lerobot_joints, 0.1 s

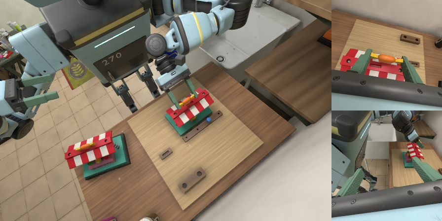R joints 44 58 25 130 -38 90 -39, 267 -258 351, -5 92 -38, 96 14 22, 110. L joints 115 30 -90 131 -135 100 99, 481 90 201, 77 3 -64, 5 -100 0, 65. Torso joints 453. Base. Camera 710 -67 682, -44 14 -89, 53 84 -13
{"right_j1.pos": 43.7, "right_j2.pos": 58.2, "right_j3.pos": 25.5, "right_j4.pos": 130.1, "right_j5.pos": -37.8, "right_j6.pos": 89.6, "right_j7.pos": -38.6, "right_grip.pos": 100, "left_j1.pos": 115.3, "left_j2.pos": 29.6, "left_j3.pos": -89.6, "left_j4.pos": 130.8, "left_j5.pos": -134.7, "left_j6.pos": 100.1, "left_j7.pos": 99.5, "left_grip.pos": 59, "t1.pos": 452.7, "forward.pos": 0.0, "left.pos": 0.0, "turn_left.pos": 0.0}

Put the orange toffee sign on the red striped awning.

{"right_j1.pos": 43.8, "right_j2.pos": 58.2, "right_j3.pos": 25.4, "right_j4.pos": 130.0, "right_j5.pos": -37.8, "right_j6.pos": 89.7, "right_j7.pos": -38.6, "right_grip.pos": 100, "left_j1.pos": 113.7, "left_j2.pos": 33.0, "left_j3.pos": -90.8, "left_j4.pos": 134.0, "left_j5.pos": -136.7, "left_j6.pos": 99.8, "left_j7.pos": 99.8, "left_grip.pos": 57, "t1.pos": 452.7, "forward.pos": 0.0, "left.pos": 0.0, "turn_left.pos": 0.0}
